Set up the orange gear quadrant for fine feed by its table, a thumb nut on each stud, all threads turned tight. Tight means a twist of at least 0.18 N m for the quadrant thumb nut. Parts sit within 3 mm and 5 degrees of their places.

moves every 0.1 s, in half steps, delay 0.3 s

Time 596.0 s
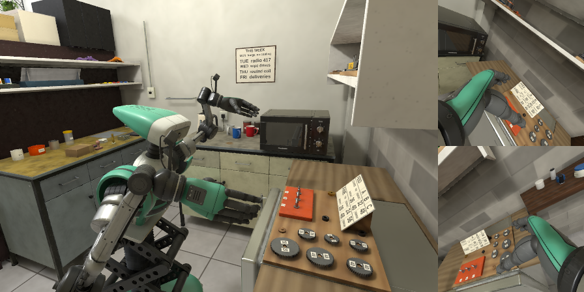C516 R509568379565540565569505428096t515488623i521606624m504606625r487607622l472604602e413619361 L532539516560541432426496433096t515512623i521394624m504394625r487393622l472396602e481575595

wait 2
R499498505503498501500
R498498513506496499500
R499496522511492498500e496500500
R498496529515488498500e491498501
R495492535521484499500e490496499
R490490543525482499500e491498501
R489486548530480499500e488498500
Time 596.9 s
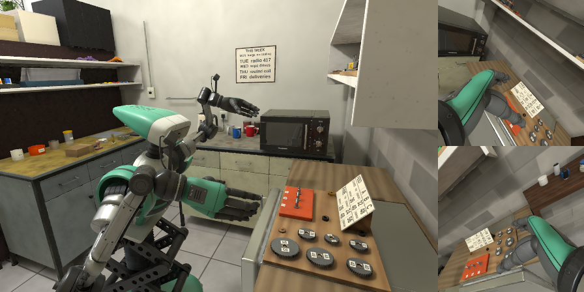C516 R509568382562536570572509431096t515488623i521606624m504606625r487607622l472604602e413620361 L532539516560542432426496433096t515512623i521394624m504394625r487393622l472396602e481575595

R486482555535478500500e488498500
R483480557539476503500e488498500
R478474557544474504500e487496501
R475468556551472507500e484496500
R472464554557470510500e484496500
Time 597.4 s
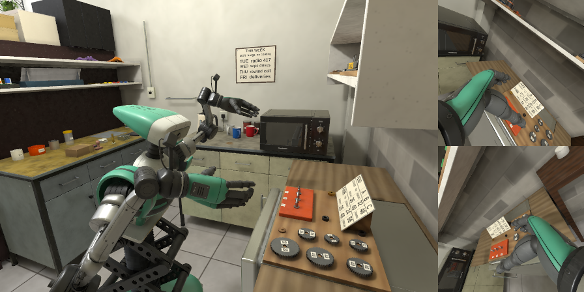C516 R505564395548515586583525449096t515488623i521606624m504606625r487607622l472604602e410619361 L532539516560542432426496433096t515512623i521394624m504394625r487393622l472396602e481575595

R470458548561470513500e484496500
R471452541566470517500e484494500
R470446532571468521500e484492500
R473444521575468525500e484492500
R481440507580470529500e484490500
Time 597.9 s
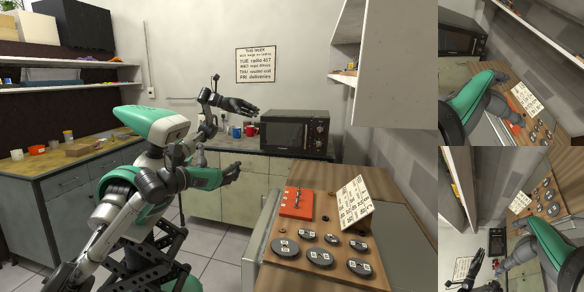C516 R498553410526473593587547489096t515488623i521606624m504606625r487607622l472604602e406617361 L532539516560542432426496433096t515512623i521394624m504394625r487393622l472396602e481575595

R491436489585472533500e484488500
R505430465593478536500e484484500
R519430438600484539500e483482499
R536442411607492543500e487480498
R550462396610496549500e489478497
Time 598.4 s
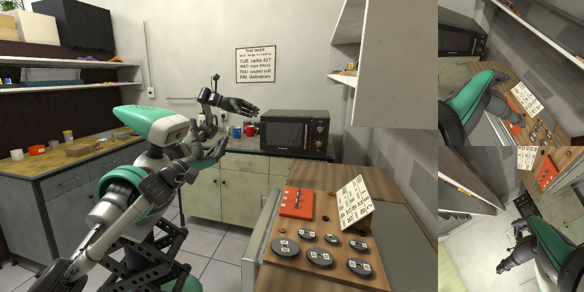C516 R493535410519421559568554550096t515488623i521606624m504606625r487607622l472604602e402614361 L532539516560541432426496433096t515512623i521394624m504394625r487393622l472396602e481575595

R559492391609500551500e492478498 L500498500
R562522396607500555500
R559556407605502559500
R555586423601502561500
R547610446597504566500
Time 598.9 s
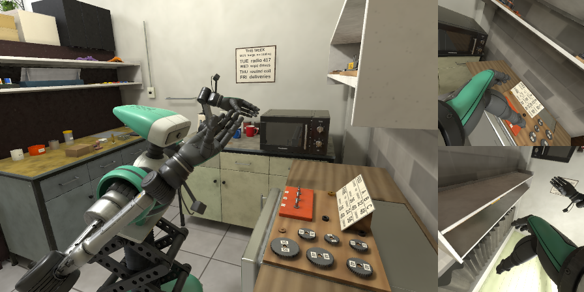C516 R506525383554420476550509586096t515488623i521606624m504606625r487607622l472604602e399609360 L532538516560541432426496433096t515512623i521394624m504394625r487393622l472396602e481575595

R534628468594506568500e502474496
R516638488587508569500e502478496
R495636499582510568500e501482497
R473620497574514566500e501488497
R453600488566518561500e497490499
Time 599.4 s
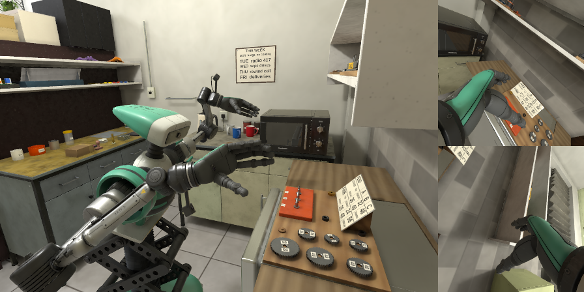C516 R519555366577504436561467572096t515488623i521606624m504606625r487607622l472604602e398603359 L532539516560542432426496433096t515512623i521394624m504394625r487393622l472396602e481575595

R436576478559522553500e494498501
R424552466553524546500e490504503
R417536461547524540500e489508504
R415522462544522535500
R416516468540520532500
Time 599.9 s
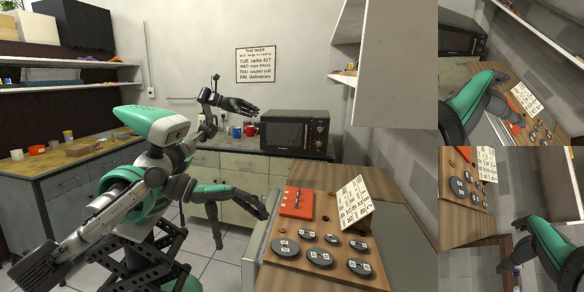C516 R507584364547574452587471540096t515488623i521606624m504606625r487607622l472604602e397600359 L532539516560541432426496433096t515512623i521394624m504394625r487393622l472396602e481575595

R420510475535516528500
R427508483530512524500
R433506489528508520500
R441504491525506518500
R450502495521504516500
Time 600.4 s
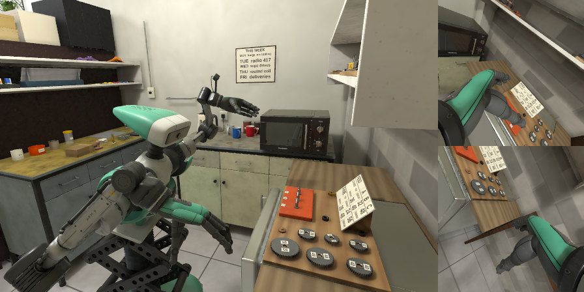C516 R485591357516597479598488517096t515488623i521606624m504606625r487607622l472604602e394603361 L532539516560541432426496433096t515512623i521394624m504394625r487393622l472396602e482575595

R460500498514504512500
R469500499510502508500
R480500498508500505500
R490500499505500504500
hold
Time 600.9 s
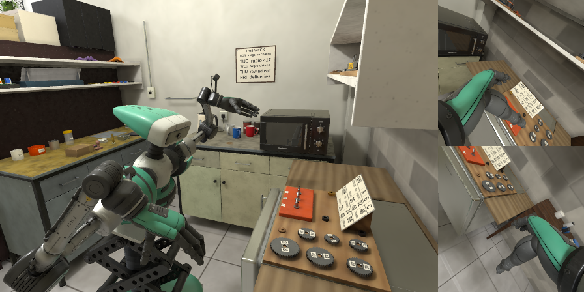C516 R472592356503600497599498511096t515488623i521606624m504606625r487607622l472604602e392606362 L532539516560541432426496433096t515512623i521394624m504394625r487393622l472396602e482575595

hold
hold
R500500500 L498496501
Re493496504 L496490500e509498495
R500502500 L496482500
R500500500e483484507 L497478499e508488493
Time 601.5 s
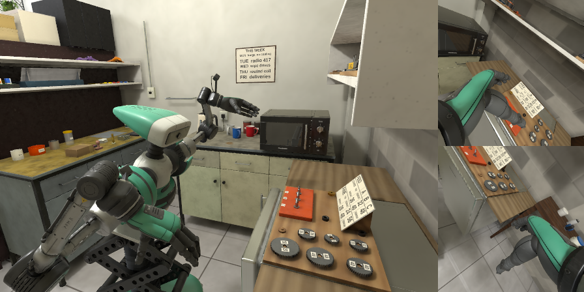C516 R469592356500600500599500511096t515488623i521606624m504606625r487607622l472604602e392606362 L532539516560541432426496433096t515512623i521394624m504394625r487393622l472396602e482575595

Re479482508 L498478501500500500500e508488493
Re476476510 L498466501499500498500e503478494
Re476478510 L498466501e503476494
Re477476512 L497462499e502470492
Re473472514 L500462500e500468493
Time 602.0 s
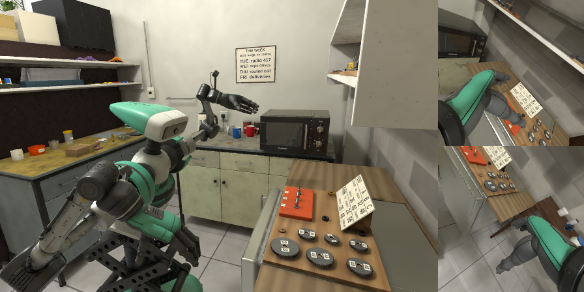C516 R469592356500600500599500511096t515488623i521606624m504606625r487607622l472604602e389603363 L531534516560541432426496433096t515512623i521394624m504394625r487393622l472396602e484573593

Re471466515 L500456500e497464495
Re469464514 L500458500e497464495
Re473466514 L500458500e498466492
Re475466513 L503456501e499466491
R500500500e477466512 L502456499e498464492
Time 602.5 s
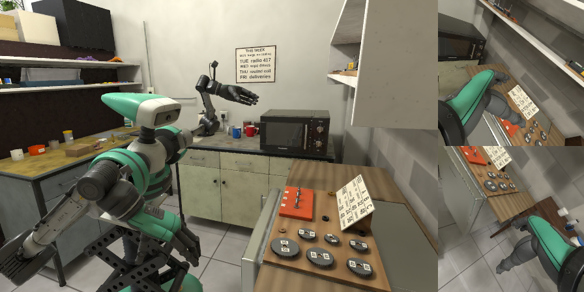C516 R469592356500600500599500511096t515488623i521606624m504606625r487607622l472604602e383596366 L531523516560541431426497433096t515512623i521394624m504394625r487393622l472396602e484565591

Re478466511 L502460499e499468491
Re480468509 L502462499e501472490
R500498500e483470510 L503464501e503474489
Re485472509 L502468499e503478489
Re488476507 L502472499e505482488
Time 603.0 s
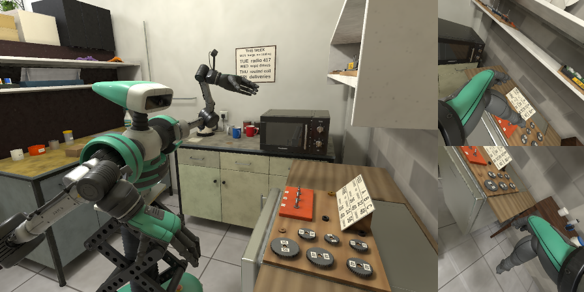C516 R469593356499600500599501511096t515488623i521606624m504606625r487607622l472604602e376587369 L531512516560541432426497433096t515512623i521394624m504394625r487393622l472396602e484555589

R498500501e489480504 L502478499
Re492486502 L503482501e508492486
R500496500e495490503 L503488501e511500484
Le512506481
hold
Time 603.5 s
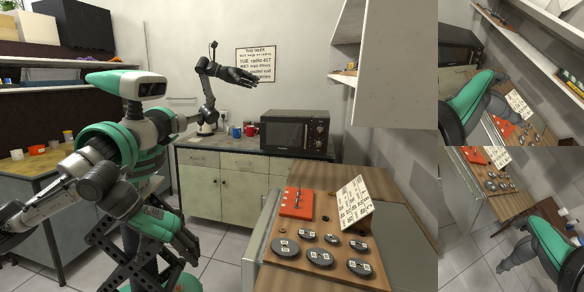C516 R469593356499600500599501511096t515488623i521606624m504606625r487607622l472604602e373580370 L532504516560541432426497433096t515512623i521394624m504394625r487393622l472396602e484550586

hold
hold
hold
hold
B501499504
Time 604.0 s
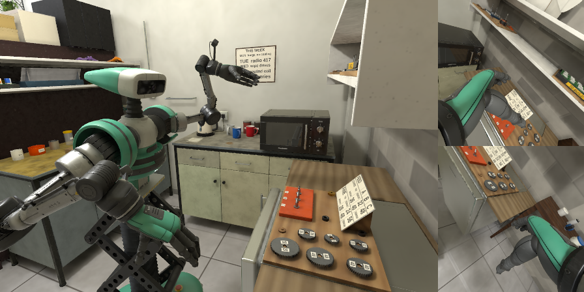C516 R469592356499600500599501511096t515488623i521606624m504606625r487607622l472604602e372578371 L532503516560541432426497433096t515512623i521394624m504394625r487393622l472396602e486551583

B502498510
B504496519
B506495526
B507494534
B509492541
B510491549
